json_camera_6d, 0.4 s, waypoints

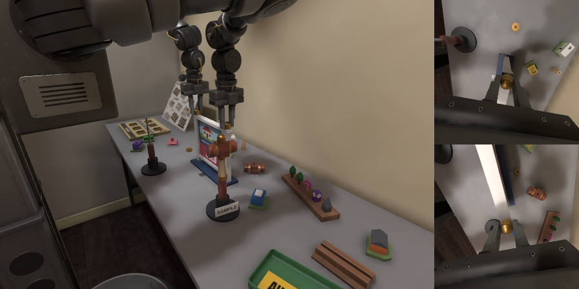R 34 -72 795, 3 92 39, 86 -22 46, 26. L -89 -145 976, 3 92 39, 87 -22 45, 26. Camera 489, -3 -92 -39
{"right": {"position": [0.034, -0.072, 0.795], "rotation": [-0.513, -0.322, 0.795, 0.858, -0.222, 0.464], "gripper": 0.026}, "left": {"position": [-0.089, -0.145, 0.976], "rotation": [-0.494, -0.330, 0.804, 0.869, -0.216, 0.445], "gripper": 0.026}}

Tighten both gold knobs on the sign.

{"right": {"position": [0.035, -0.072, 0.795], "rotation": [0.398, -0.367, 0.841, 0.917, 0.132, -0.376], "gripper": 0.000}, "left": {"position": [-0.089, -0.145, 0.976], "rotation": [0.417, -0.367, 0.831, 0.908, 0.138, -0.394], "gripper": 0.000}}
